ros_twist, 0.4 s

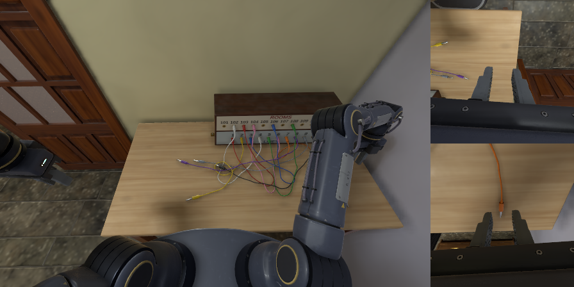R 430 -578 157, -27 -3 -96, 10 -100 0, 28. L 236 384 383, 11 0 -99, 4 100 0, 28. Base. Head 0 52. Camera 47 -1 773, 61 0 -79, 0 -100 0

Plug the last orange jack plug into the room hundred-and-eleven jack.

right_twist: {linear: {x: -0.009, y: -0.012, z: -0.002}, angular: {x: 0.01, y: -0.01, z: -0.21}}
right_gripper: {position: 0.028}
left_twist: {linear: {x: 0.000, y: 0.000, z: 0.000}, angular: {x: 0.00, y: 0.00, z: 0.00}}
left_gripper: {position: 0.028}
cmd_vel: {linear: {x: 0.000, y: 0.000}, angular: {z: 0.000}}
head: {pan: 0.00, tilt: 0.00}
